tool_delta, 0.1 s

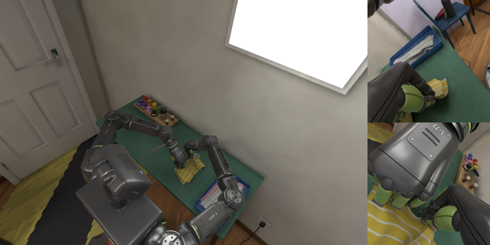R 81 985 676, 2 100 -2, -80 3 60, 0, tips 15 43 126, 27 48 125, 5 51 127, -13 47 122, -28 49 109. L 16 987 601, 2 100 -1, -76 2 65, 0, tips 12 -39 125, 17 -51 125, 5 -51 126, -12 -47 122, -28 -49 110. Base. Camera 1076, 3 72 69, 100 -5 0

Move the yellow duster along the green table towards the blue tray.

R503515503500500500501t503527488i493488495m500491495r500500500l500500500 L504515503500500500501t506474490i502516494m500508496r500500500l500500500 B500500500
